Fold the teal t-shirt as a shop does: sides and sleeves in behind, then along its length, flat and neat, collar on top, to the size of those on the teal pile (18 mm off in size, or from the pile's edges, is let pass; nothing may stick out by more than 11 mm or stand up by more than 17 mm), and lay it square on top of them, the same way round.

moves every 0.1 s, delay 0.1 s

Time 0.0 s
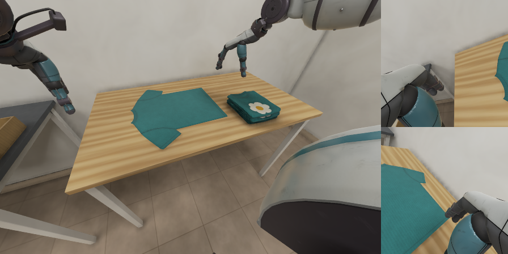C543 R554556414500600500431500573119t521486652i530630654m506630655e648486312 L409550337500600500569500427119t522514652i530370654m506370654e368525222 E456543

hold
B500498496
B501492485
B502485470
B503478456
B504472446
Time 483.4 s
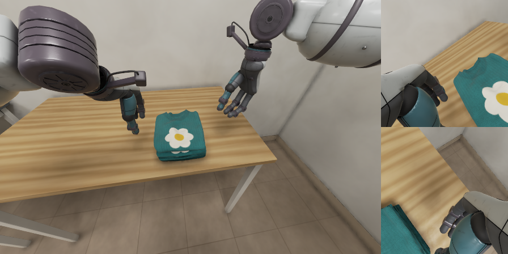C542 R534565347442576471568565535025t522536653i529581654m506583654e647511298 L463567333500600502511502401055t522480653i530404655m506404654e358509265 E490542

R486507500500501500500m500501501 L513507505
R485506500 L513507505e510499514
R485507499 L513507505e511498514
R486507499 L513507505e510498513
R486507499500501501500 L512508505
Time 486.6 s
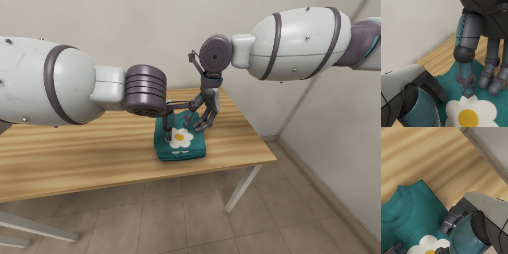C542 R506583345440575473568566532030t521533653i529583655m506583655e628512316 L484586342500600502512502401055t522480653i530404655m506404654e375516288 E490542

R500508500 L500510500
R500507500 L501508500e502501502
R501504500 L501506500
R502502501 L501506500t500501500
R502501501m500501500 L502506501
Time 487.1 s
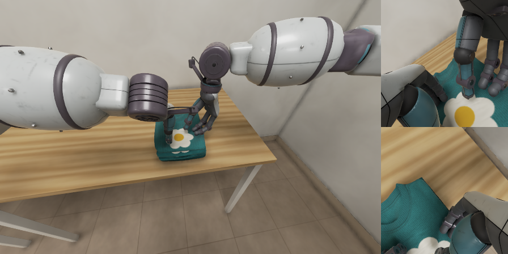C542 R506586345440575473568566532029t521533653i529583655m506583655e628513316 L484589342500600502512502401055t521480653i530404654m506404654e376516289 E490542

R502501501 L503506501
R502501501m500501500 L503506500t502501500
R503501501 L503505500i501499500
R503501501m500502500 L504505501
R503501501 Lt504501501
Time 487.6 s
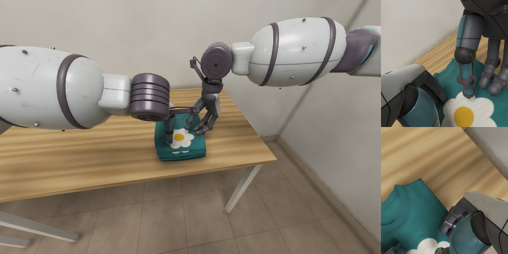C542 R508586345440575473568566532029t521533653i529583655m506582654e629513315 L485589342500600502512502401055t519480653i530404654m506404654e377516290 E490542

L503505500
R502500501 L503505500t505501501m500499501
R501497501 L503502501
R501493501 L502497501t506501501
R500490501 L501493500
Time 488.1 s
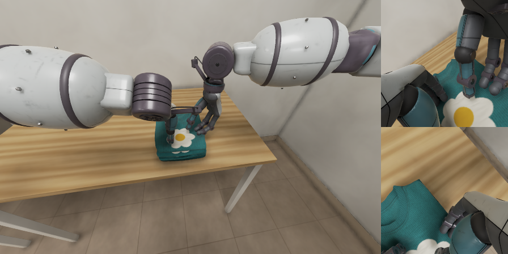C542 R509585345440575473568566532030t521533653i529583655m506583654e630513315 L486589342500600502512502401056t521481653i530404654m506404655e378516290 E490542

R500488500 L501490500
R500489499m500499500 L500489500
R500491500e500492498 L500490500t498500499i499500500m500500499
R500495500e500496499 Lt497499499
Re500500500
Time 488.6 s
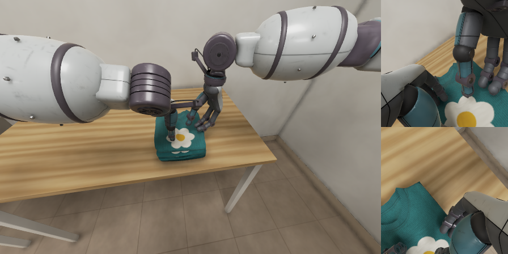C542 R509579345440575473568566532029t521533653i529583655m506583654e630510314 L487584342500600502512502401057t524481654i530404654m506404655e377514290 E490542

hold
Lt499500500
hold
Rt500498500i500502500m500502500 L499499500t499502500i500498500m500498500
R502496501t500494500i500506500m500506500 L497495500t500506500i500495500m500495500e499495497
R505492502499501501500t500491500i500509500m500509500 L495491499t500509500i500492500m500492500e496492494
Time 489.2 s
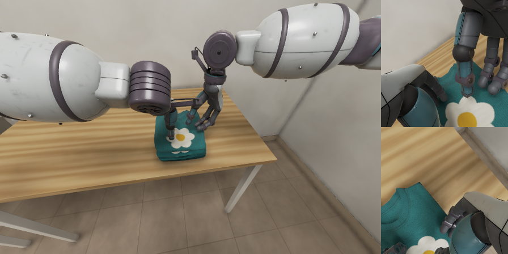C542 R509579345440575473568566532032t521532653i529584655m506584654e630510314 L486583342500600502512502401058t521481653i530403654m506402654e377513289 E490542

R508489503t500490500i500511500m500510500 L493488498t500510500i500490500m500490500e494492492
R510488503500501501500t500493500 L490486497
R512488504500501501500 L486486497
R514489505500502501500 L482487496i500499500
R517489507 L479487496500501500500
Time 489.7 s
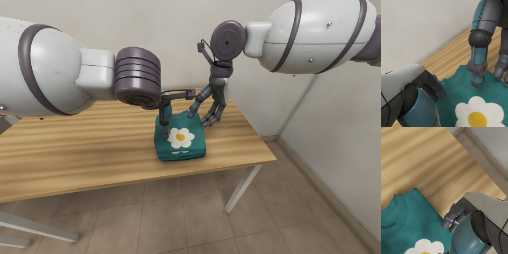C542 R514573347438574473567568530054t521521653i529596655m506595654e635510309 L481577341500600503512503401079t521492653i530392654m506392654e371510282 E490542

R519489507499501500500e512498489 L476488495e480495476
R521490508499502501500e514498487 L474489494
R522491509 L472491493
R523493509500501500500 L472493494
R521495509499501500500 L472494495499501500500
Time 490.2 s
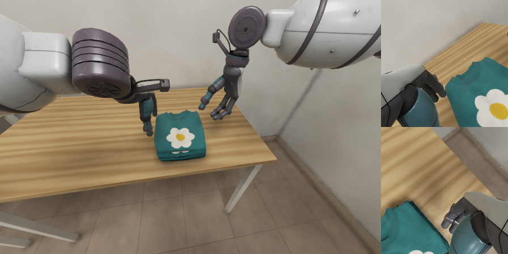C542 R525568351436573475567569527054t521521653i529596655m506595654e642510303 L467571338500600503511503401080t521492653i530392654m506392654e360510268 E490542

R519497508 L475496495
R516498506500501500500 L479497495
R510499504 L488499497e492499487
L496500499
hold
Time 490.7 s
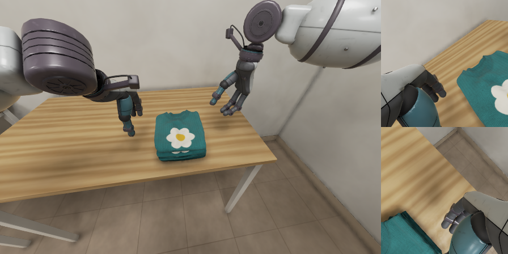C542 R533566355436572476568569526054t521521653i529596655m506595654e646512300 L457569336500600502510502401080t521492653i530392654m506392654e354512259 E490542

hold
hold
hold
L500499500
L500499500
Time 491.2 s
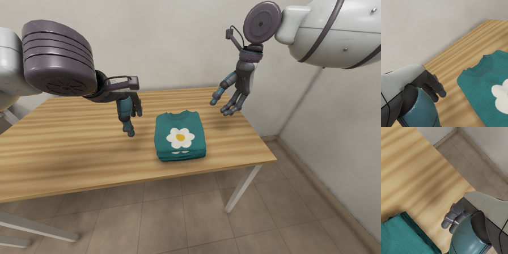C542 R533567355436573476568569526054t521521653i529596655m506595654e646512300 L457569336500600502510502401080t521492653i530392654m506392654e354511259 E490542

hold
hold
R503498499t500497500i500502500m500503500 L498499498t500503500i500497500m500497500
R506497498t500493500i500506500m500507500 L495497497t500507500i500494500m500494500
R507496497500499500500t500490500i500509500m500509500 L494496496t500510500i500491500m500491500
R508496497t500489500i500511500m500510500 L493496495t500511500i500490500m500490500
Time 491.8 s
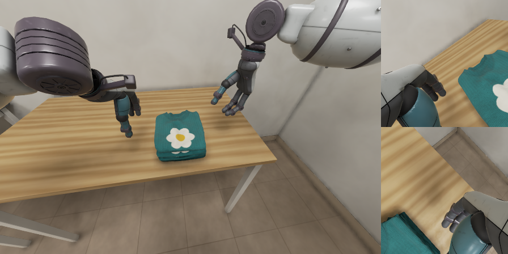C542 R535566354436573475568569526067t521514653i529602655m506602654e647512299 L455568335500600502510502401093t521499653i530385655m505386654e352512257 E490542

R509496497500499500500t500489500i500511500m500511500 L492496495t500511500i500490500m500489500
R510495496500498500500t500489500i500511500m500511500 L491495494t500510499i500493500m500489500
R511495496t500489500i500510500m500511500 L491495494t500507499i500495500m500491500
R511494496500499499500t500489500i500510500m500511500 L490495493i500495499
R512494495500498499500t501489500m500511500 L490495493
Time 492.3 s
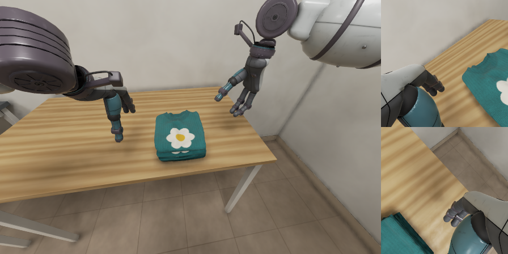C542 R540563352437573474567568528102t521497653i530620655m506619654e651513295 L450566332500600502510502401119t521513652i530372654m505370654e349513251 E490542

R512494495t501490499i500507500m500511500e507497490 L490494493
R512494496500498500500i500507499 L489494493
R512494496500498499500t500497499i500506499 L489494493
R512494496 L489494494e494499485
R512495495500499499500 L489494494e495497485
